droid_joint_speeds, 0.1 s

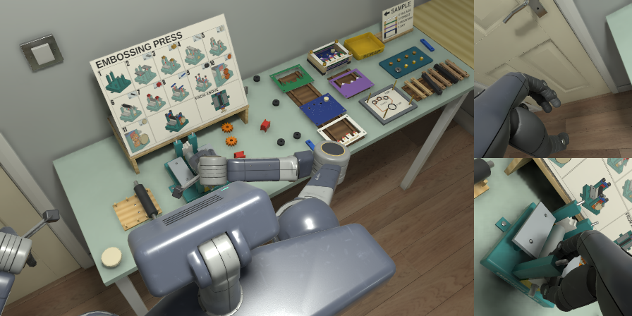R joints 49 71 -92 115 33 -89 57, 476 -188 86, 1 -23 -97, 100 3 0, 16, tips 14 31 124, 24 63 125, 7 63 125, -10 43 56, -22 42 51. L joints 76 85 -71 122 62 -92 60, 432 310 201, 0 0 -100, -94 -35 0, 37, tips 15 -20 124, 24 -72 125, 6 -73 125, -10 -40 66, -21 -39 59. Torso joints 528. Base. Camera -157 84 1124, 51 -30 -81, -51 -86 0

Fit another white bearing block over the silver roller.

[0.00, 0.00, 0.00, 0.00, 0.00, 0.00, 0.00, 0.98, -0.008, -0.017, 0.006, 0.000, 0.000, 0.000, 0.000, 0.014, 0.010, 0.000, 0.000, 0.000, 0.000, 0.000, 0.000, 0.00, 0.00, 0.00, 0.00, 0.00, 0.00, 0.00, 0.61, 0.000, 0.000, 0.000, 0.000, 0.000, 0.000, 0.000, 0.000, 0.000, 0.000, 0.000, 0.000, 0.000, 0.000, 0.000, 0.000, 0.000, 0.000, 0.00]
